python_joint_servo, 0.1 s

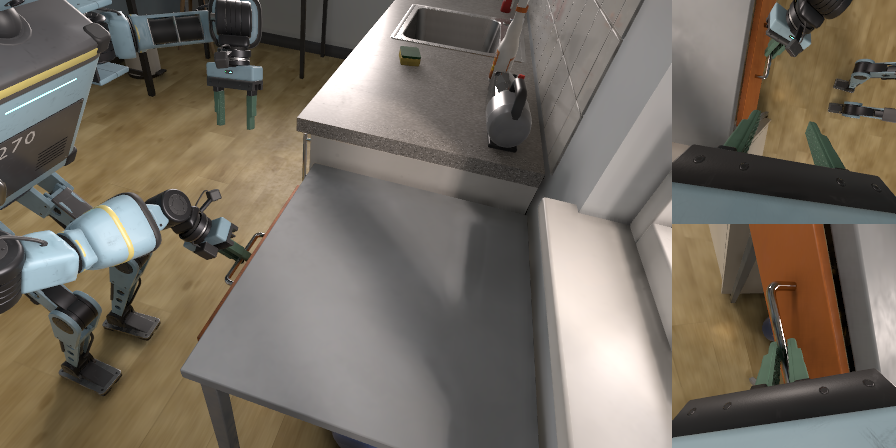R joints 110 22 -103 99 -144 53 1, 581 6 724, 56 34 -76, 80 1 59, 12. L joints 123 50 -70 112 -79 90 -28, 493 180 961, 9 -31 -95, -99 1 -10, 64. Torso joints 315. Base. Camera 931 -570 1437, -17 72 -67, 95 30 8
right.servo_j([1.918, 0.384, -1.790, 1.734, -2.512, 0.925, 0.026])
right.gripper.move(0.012)
left.servo_j([2.138, 0.871, -1.216, 1.950, -1.388, 1.572, -0.490])
left.gripper.move(0.064)
torso.move(0.315)
base.move(0.000, 0.000, 0.000)

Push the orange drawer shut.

right.servo_j([1.919, 0.373, -1.785, 1.688, -2.514, 0.905, 0.010])
right.gripper.move(0.008)
left.servo_j([2.138, 0.871, -1.216, 1.948, -1.388, 1.572, -0.491])
